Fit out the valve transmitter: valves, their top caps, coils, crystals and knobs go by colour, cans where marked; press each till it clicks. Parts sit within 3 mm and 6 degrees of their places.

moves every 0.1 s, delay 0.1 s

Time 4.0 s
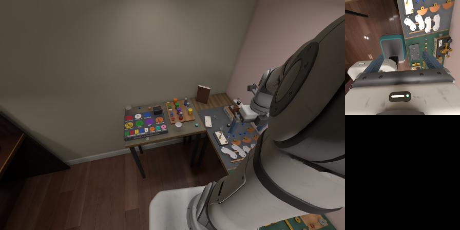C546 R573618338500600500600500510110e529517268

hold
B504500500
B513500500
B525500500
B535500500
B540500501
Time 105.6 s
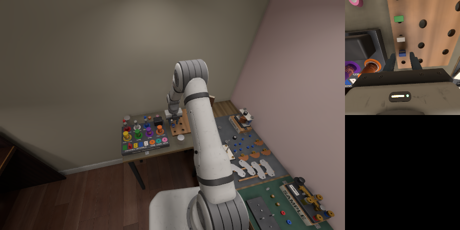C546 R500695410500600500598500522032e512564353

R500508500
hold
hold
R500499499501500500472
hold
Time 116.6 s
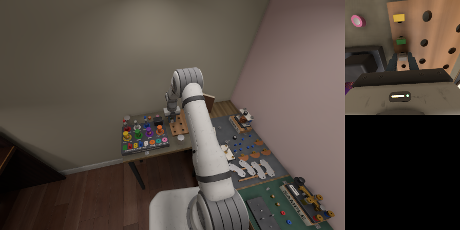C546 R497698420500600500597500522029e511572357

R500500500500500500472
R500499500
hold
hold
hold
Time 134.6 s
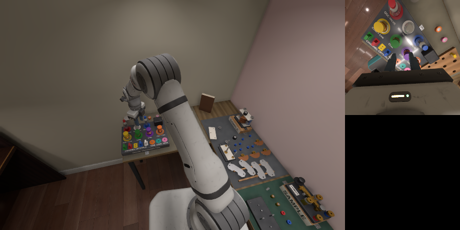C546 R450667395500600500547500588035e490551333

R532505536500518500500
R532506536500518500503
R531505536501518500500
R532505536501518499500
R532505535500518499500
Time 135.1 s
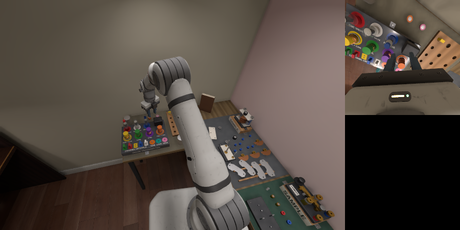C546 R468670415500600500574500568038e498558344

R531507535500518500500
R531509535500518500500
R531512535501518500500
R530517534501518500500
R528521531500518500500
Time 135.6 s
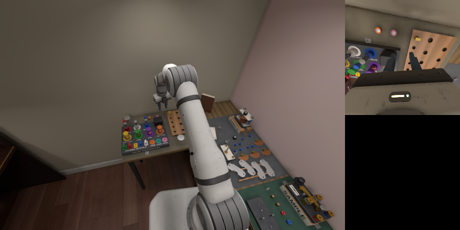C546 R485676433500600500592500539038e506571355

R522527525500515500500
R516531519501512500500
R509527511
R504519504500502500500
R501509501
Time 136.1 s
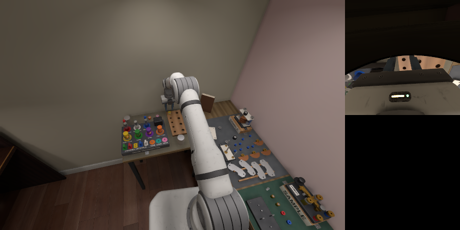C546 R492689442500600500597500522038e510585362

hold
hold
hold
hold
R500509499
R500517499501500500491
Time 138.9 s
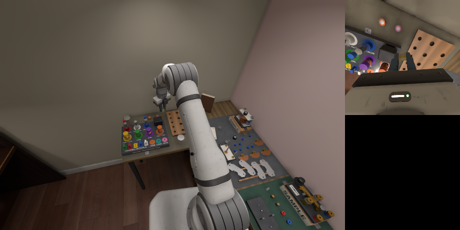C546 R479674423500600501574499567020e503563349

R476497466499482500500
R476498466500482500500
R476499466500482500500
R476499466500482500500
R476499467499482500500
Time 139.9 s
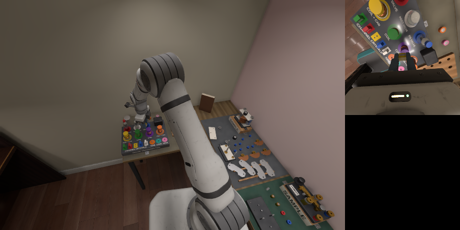C546 R452673387500600501515499599020e489549331

R477507467499482500500
R478511468499482500500
R479516471500483501500
R483522476500485501500
R488525482500488500500
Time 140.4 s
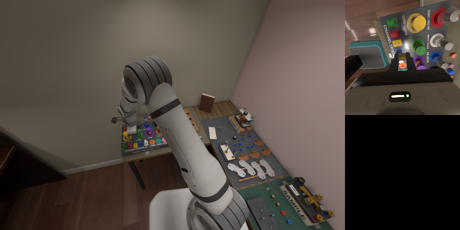C546 R441680371500600501483499599020e481551326

R493524490500493500500
R497518496
R499510499
hold
hold
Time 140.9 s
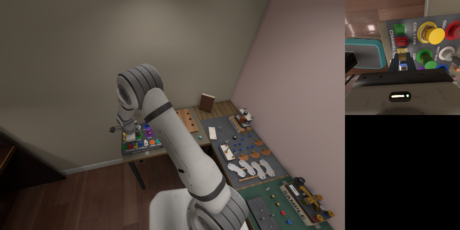C546 R439689368500600501477499597020e477555327

hold
hold
R500502500
R500504500
R500505500
R500505500
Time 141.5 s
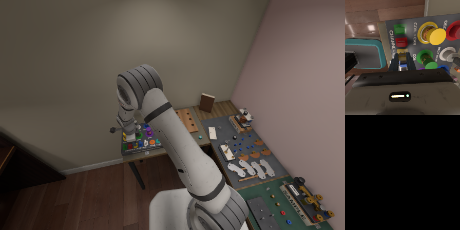C546 R439690368500600500477500597020e476556328

R500505500
R500505500
R501505500
R501505500
R501505500
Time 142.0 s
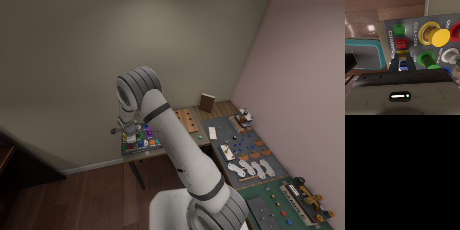C546 R439693368500600501477499597020e475558329

R501506499
R501508499
R501510499
R501512499
R501515499
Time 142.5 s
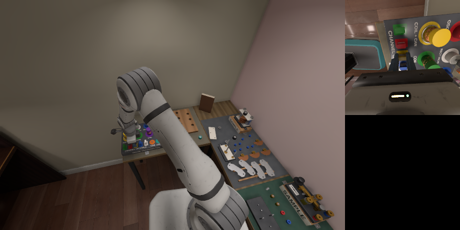C546 R438693369499600501477499597020e475558329

R501516499
R502518499
hold
hold
R501510499499500499507
R501502500499500499510
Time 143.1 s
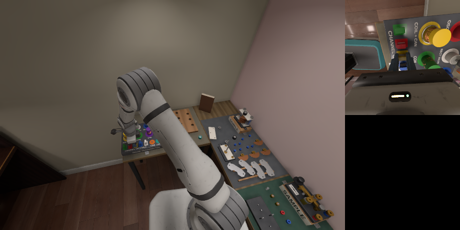C546 R438693369499600501477499597020e475558329

R501500500499500499509
R500499500500500500500
hold
hold
hold
R500489500
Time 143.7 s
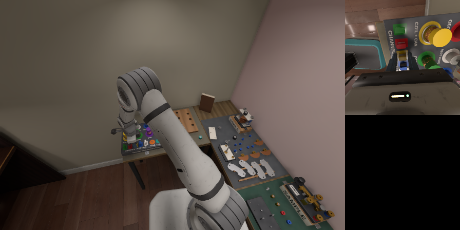C546 R439693368500600500477500597029e475558329

R501480500500501500500
R509478501500505500500
R519482503500510500500
R531487506500515500500
R540491508500517500503
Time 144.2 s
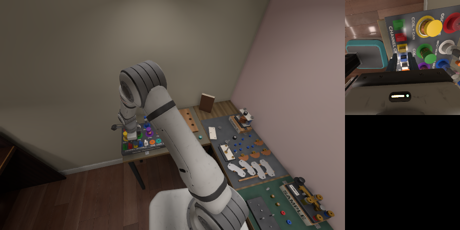C546 R444684369500600500488500599029e482550327

R544495508500518500500
R545498508500519500503
R545500508500519499500
R545500508500518499500
R544501509500518500500
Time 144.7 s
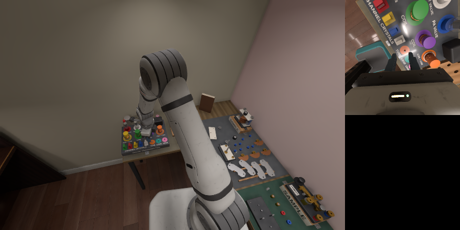C546 R466682373500600500519500598033e493546329

R544501508500519500504
R545501508500519500500
R545501508500518499500
R545501508500518499500
R544502509500518500503
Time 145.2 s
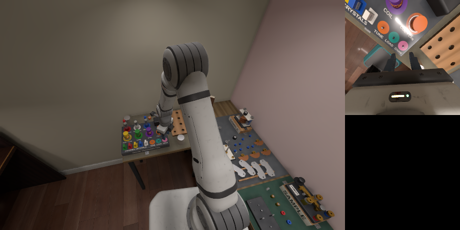C546 R492683378500600500554500584037e509543334

R544502508500519500500
R545501508500519499500
R545501508500518499500
R544502508500518500500
R544504509500519500500
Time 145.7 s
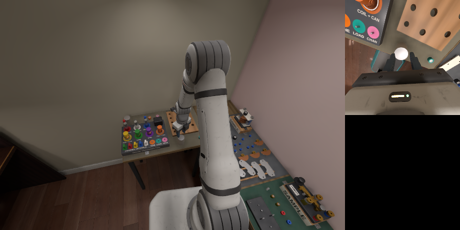C546 R516684382500600500579500561040e523544338

R544505509500519499500
R543508508500518499500
R542512507500518500500
R537518507500516500500
R529521506500512499500
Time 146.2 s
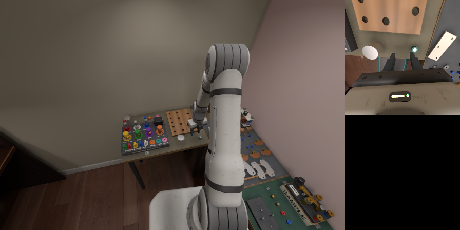C546 R539688386499600500595501531040e537549343

R517521504500507499500
R508518501
R503510500
R501503500
hold
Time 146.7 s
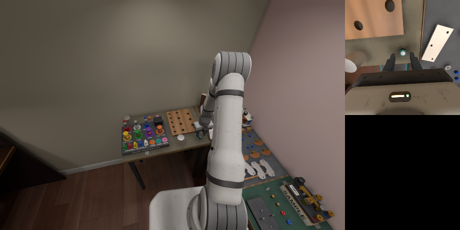C546 R546697388500600500598500522040e541555347

hold
R500507500
R500514500500500500492
R500516500
R500513501
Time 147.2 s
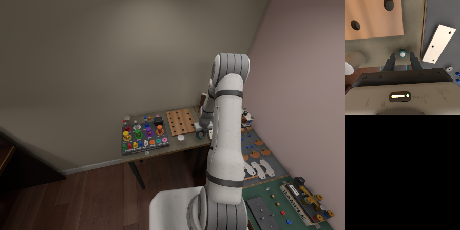C546 R546701387500600500598500522039e541558350

R500507500
hold
hold
R500500500500500500468
R500500500
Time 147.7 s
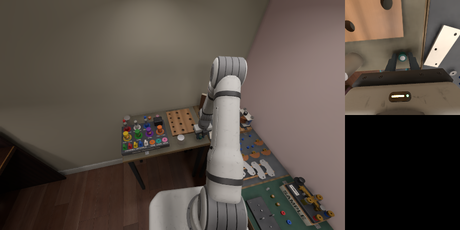C546 R546704388500600500598500522028e541559351

hold
hold
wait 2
R499489499
R496478499
R487468498
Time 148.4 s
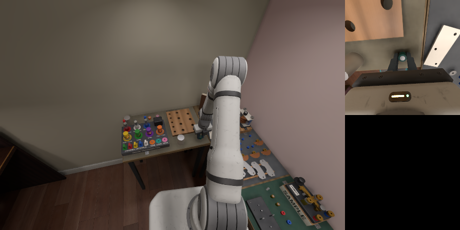C546 R546701387500600500598500522023e540556348

R476466496
R465470494
R457478492
R452486492
R450491492
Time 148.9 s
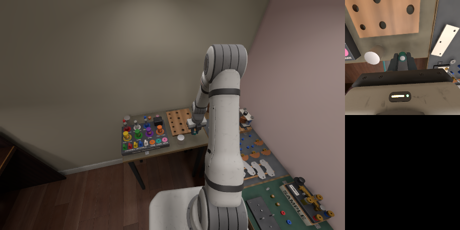C546 R529686385500600500598500522023e528545340

R449494492
R449497491
R450498491
R450499492
R449500492
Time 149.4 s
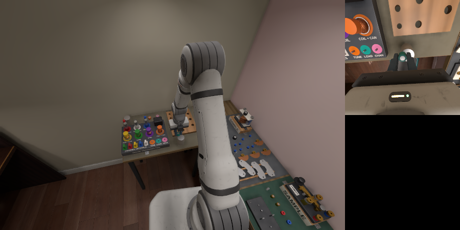C546 R502684381500600500598500522023e511544336

R450502492
R454505492
R460508493
R472510496
R484511498
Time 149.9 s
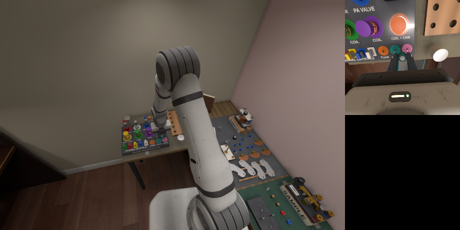C546 R477686377500600500597500522023e498548334

R494507499
hold
hold
hold
hold
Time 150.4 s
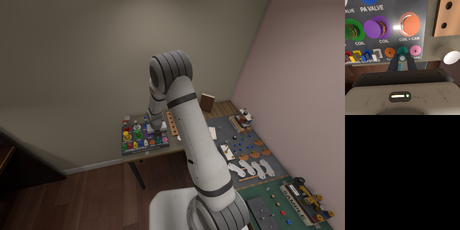C546 R475689376500600500598500522023e496549335

R500502500
R500504501
R500505501
R500505500
R500505499
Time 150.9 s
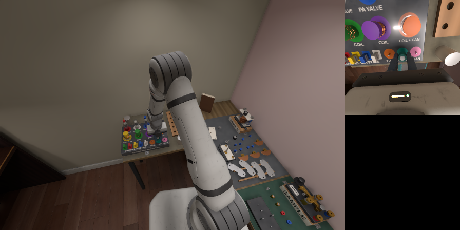C546 R475691377500600500598500522023e496551336

R500505500
R500505500
R500505500
R501504499
R501504500
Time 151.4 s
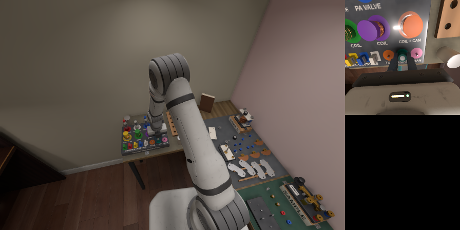C546 R475694377500600500598500522023e495553338

R500505500
R500507499
R501509499
R501511499500500500500
R501513499
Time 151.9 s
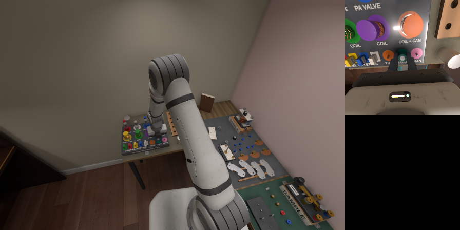C546 R475694377500600500598500522023e495553339

R501515499
hold
R501513498
hold
hold
R501506499499500499507
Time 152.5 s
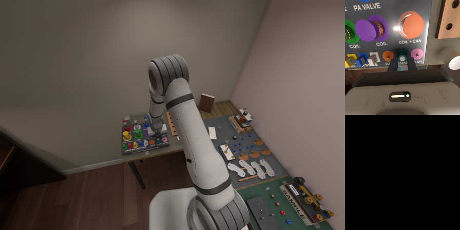C546 R474695377499600501598500522022e494554339

R501502499499500499510
R501500500499500500509
hold
R500499500
hold
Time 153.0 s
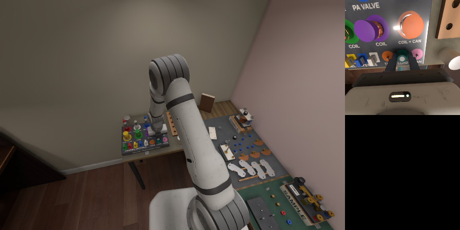C546 R475695377500600500598500522031e495553338

hold
hold
R500489500
R500477501
R499465506
R499461513500500500503
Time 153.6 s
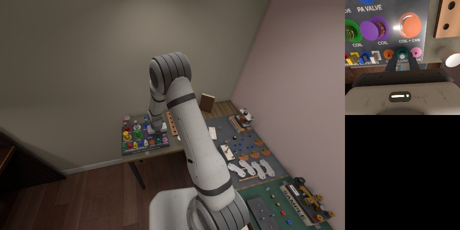C546 R475688377500600500597500522031e497548334

R497467527
R495478540500500500503
R494492548
R494501552
R494505552
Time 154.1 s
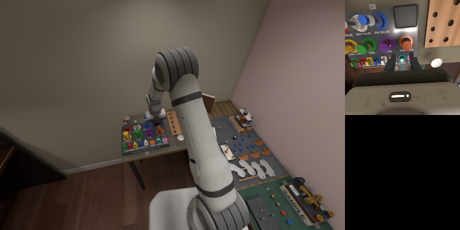C546 R473676396500600500597501522037e499551339

R494506553501500500505
R494507552
R494508552
R494514550
R495522545
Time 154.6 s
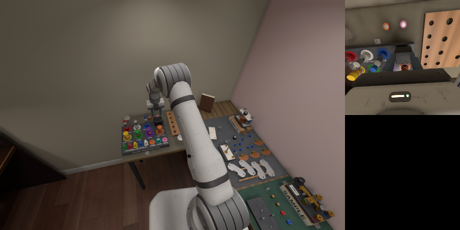C546 R470679424500600500597500522042e498572353

R496531535
R497536523
R498531511
R499521504
R500510501
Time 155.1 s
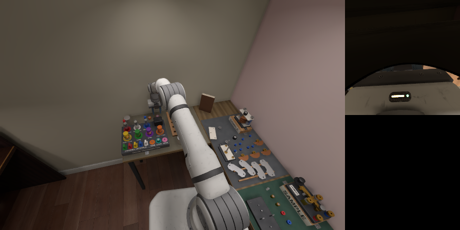C546 R469695437500600500597500522042e497592361

hold
hold
hold
hold
R500507500
R500514499500500500490
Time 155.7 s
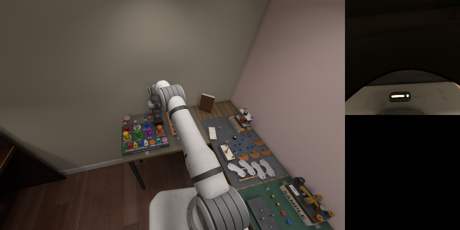C546 R469697437500600500597500522042e497593361

R500516499
R500513499
R500507500
hold
hold
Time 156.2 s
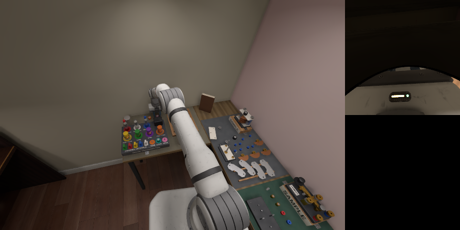C546 R468703437500600500597500522032e496597362

R500500499500500500468
hold
hold
hold
hold
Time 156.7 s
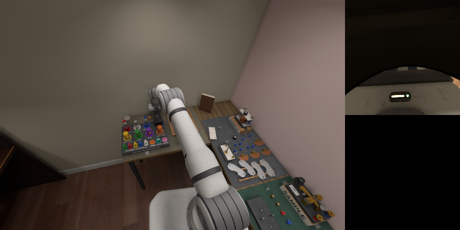C546 R468703437500600500597500522022e496597362

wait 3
R500489500500498500500
R501476499500495500500
R502463494500492500500
R504458487500488500500
R506457478500486500500
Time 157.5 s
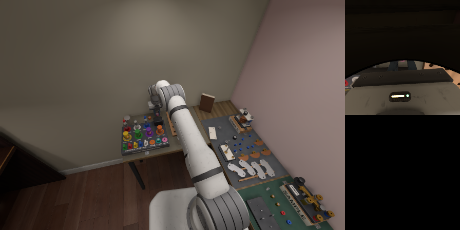C546 R469692436499600501595500531022e497585358

R509461469499486499500
R511469461499486499500
R513478457499485500500
R513486458500487500500
R511492462500489500500
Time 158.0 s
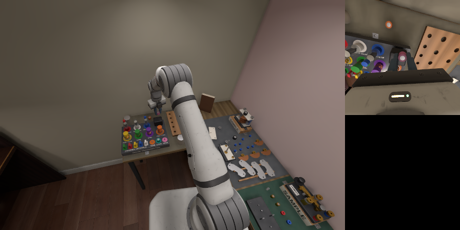C546 R474677419500600500585500553022e500563349

R509496468499491500500
R508498472499492500500
R510500468500490500500
R512502460500488500500
R513507454500486499500
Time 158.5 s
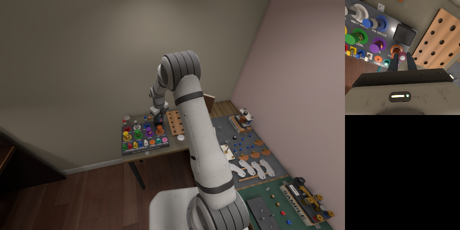C546 R479675399499600501572500570022e504548337

R513513454499486499500
R510522462499487500500
R508528473500489500500
R505526485500493500500
R502519494
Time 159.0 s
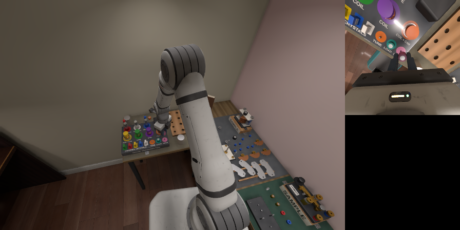C546 R485685380500600501554500584022e503547336

R501510499
R500503500
hold
hold
R500500500
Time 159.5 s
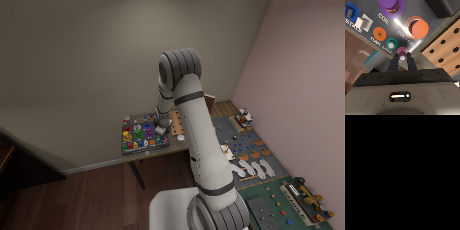C546 R485689379500600500553500585022e502549337

R500502500
R500504500
R500506501
R500506500
R500506500
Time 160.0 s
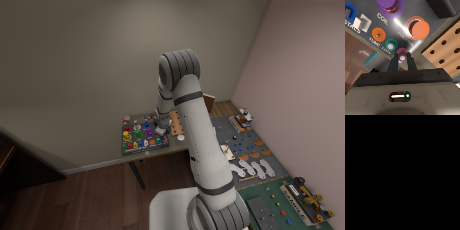C546 R485691379500600500553500585022e502550338

R500505499
R500505500
R500506500
R500506500
R500506499
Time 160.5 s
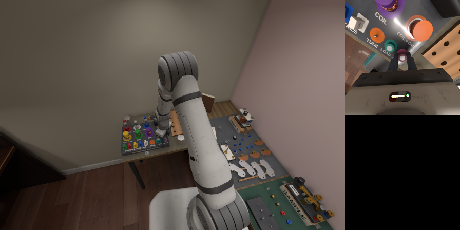C546 R485694379500600500553500585022e501552340

R501507499
R501510499
R501512499
R501514499
R501514499
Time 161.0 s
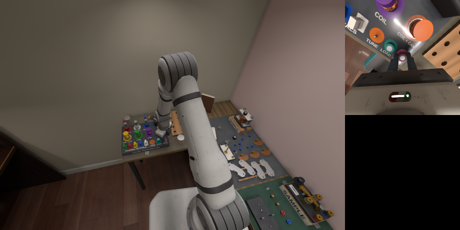C546 R485694380500600501553500585023e501552341

hold
hold
R500506499499500499507
R500501500499500499510
R500500500
hold
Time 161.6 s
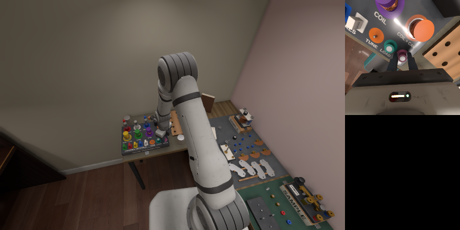C546 R485695379500600500553500585030e501553340

hold
hold
hold
hold
R500488500
R499476501500501500500
